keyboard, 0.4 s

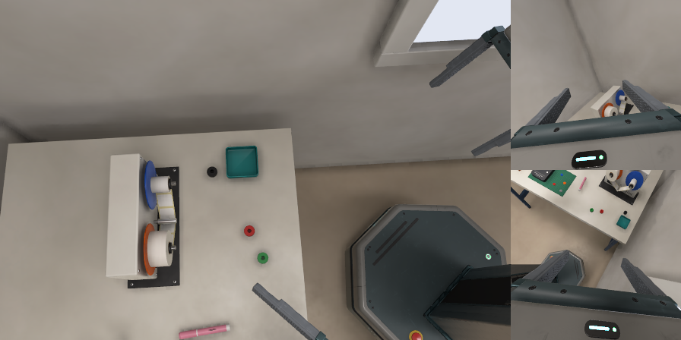R 347 681 299, -40 90 -17, -41 -2 91, 128. L -43 682 -47, -76 7 64, 64 21 74, 128. Camera 1096, -1 96 28, 100 1 0

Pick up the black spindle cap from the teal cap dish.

R> f41 L> f41
